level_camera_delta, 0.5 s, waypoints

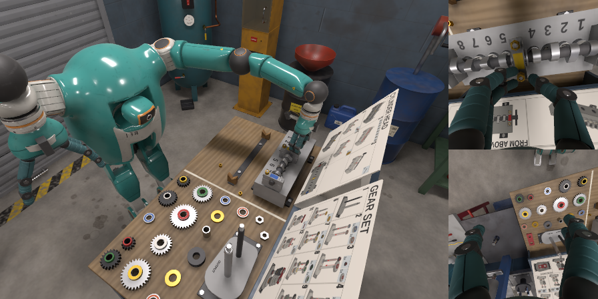R -337 424 348, 0 100 0, 69 -1 73, 126, tips 0 -75 146, 12 74 147, -12 74 147. L 283 651 683, -1 100 -1, 68 1 73, 16, tips 0 17 146, 12 -16 147, -12 -16 146. Base. Camera 1629, 1 70 72, 100 -1 0

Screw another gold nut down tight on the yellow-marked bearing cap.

R500500500 L498503500501393501501t500500500i500500500m500500500 B500500500
